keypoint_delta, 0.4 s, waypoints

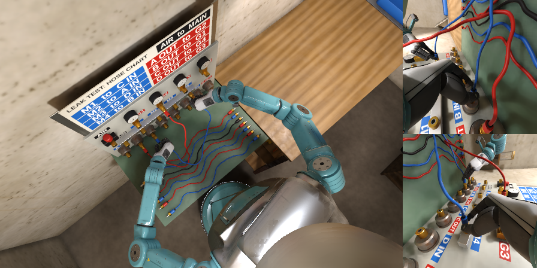R -28 1061 435, -44 72 53, -77 0 -64, 3, tips 16 34 124, 16 60 126, 7 44 70. L -193 1165 251, -47 71 53, -75 0 -67, 10, tips 15 -29 124, 15 -65 125, 6 -43 74. Base. Camera 2104, 0 97 25, 100 0 0

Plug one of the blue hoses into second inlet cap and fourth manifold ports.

R500501500504501502497501496t500498500i500505500m500500500 L501497498504500503497500497t500500500i500500500m500500500 B500500500
